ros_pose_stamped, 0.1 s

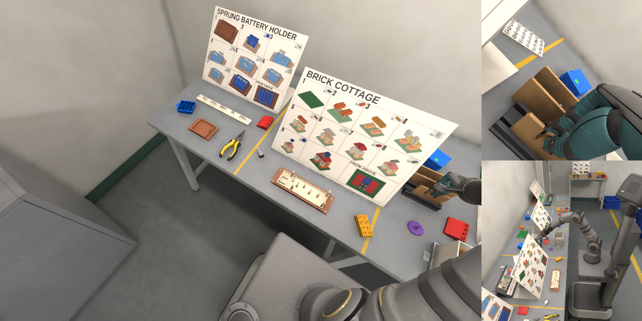R 547 -143 871, 0 0 -100, 100 1 0, 0, tips 13 31 105, 18 43 106, 3 44 105. Base. Head 35 58. Camera -4 198 1464, 43 30 -85, 57 -82 0
pose: {position: {x: 0.5471, y: -0.1433, z: 0.8708}, orientation: {x: 0.704, y: 0.711, z: 0.000, w: 0.001}}
gripper: {position: 0.0004}
thumb: {thumb_x: 0.0131, thumb_y: 0.0307, thumb_z: 0.1046}
index: {index_x: 0.0180, index_y: 0.0429, index_z: 0.1056}
middle: {middle_x: 0.0033, middle_y: 0.0444, middle_z: 0.1047}
base: {forward: 0.0000, left: 0.0000, turn_left: 0.000}
head: {pan: 0.610, tilt: 1.017}

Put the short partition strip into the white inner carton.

pose: {position: {x: 0.5476, y: -0.1439, z: 0.9035}, orientation: {x: 0.704, y: 0.710, z: 0.000, w: 0.001}}
gripper: {position: 0.0000}
thumb: {thumb_x: 0.0139, thumb_y: 0.0386, thumb_z: 0.1020}
index: {index_x: 0.0174, index_y: 0.0407, index_z: 0.1042}
middle: {middle_x: 0.0034, middle_y: 0.0436, middle_z: 0.1043}
base: {forward: 0.0000, left: 0.0002, turn_left: 0.000}
